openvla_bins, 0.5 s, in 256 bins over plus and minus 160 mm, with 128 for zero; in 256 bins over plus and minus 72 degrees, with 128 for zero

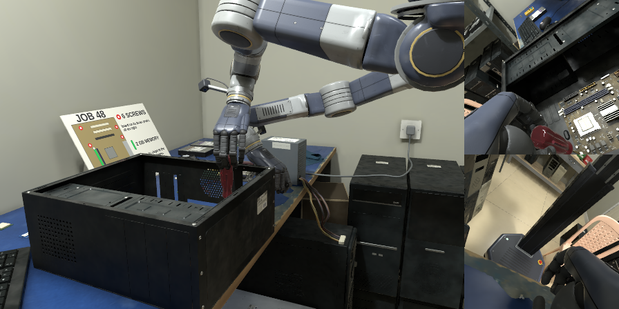R 117 114 1052, 2 97 23, 83 12 -55, 8, tips 18 31 106, 18 64 108, 6 44 74, -10 41 66, -21 39 60. L -14 16 882, 2 95 30, 32 -29 90, 24, tips 17 -28 124, 19 -68 125, 4 -66 125, -13 -62 121, -28 -64 109. Base. Camera 411, -2 -97 -24

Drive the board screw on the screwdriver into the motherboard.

128 128 128 128 128 128 23 128 128 128 128 128 128 128 128 128 128 128 128 128 128 128 128 129 128 130 159 137 23 128 129 129 129 127 129 128 128 128 128 128 128 128 128 128 128 128 128
